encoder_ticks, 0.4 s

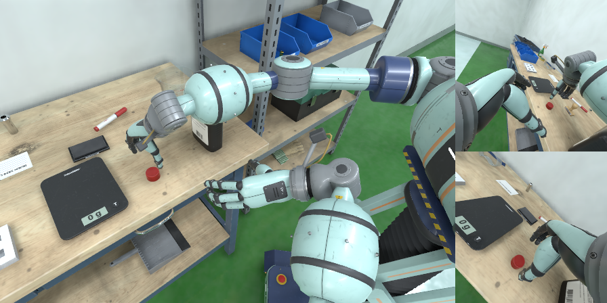R joints 87 5 -80 50 45 -84 74, 746 -76 99, -1 -1 -100, 87 -50 0, 74, tips 15 2 125, 21 92 125, 4 92 125, -12 92 122. L joints 71 30 -77 136 13 -102 149, 514 17 181, 59 -61 -53, -73 -69 -1, 96, tips 15 10 124, 21 -103 125, 4 -104 125, -12 -105 122. Torso joints 407. Camera 492 380 642, 6 -68 -73, -99 -12 3
3033,2109,1135,2615,2564,1088,2885,74,15,2,125,21,92,125,4,92,125,-12,92,122,2858,2393,1176,3590,2192,886,3740,96,15,10,124,21,-103,125,4,-104,125,-12,-105,122,407

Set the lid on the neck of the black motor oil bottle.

3009,2106,1115,2603,2557,1123,2902,75,15,2,125,21,91,125,4,91,125,-12,92,122,2830,2383,1160,3592,2135,876,3776,96,15,10,125,21,-103,125,4,-104,125,-12,-105,122,407
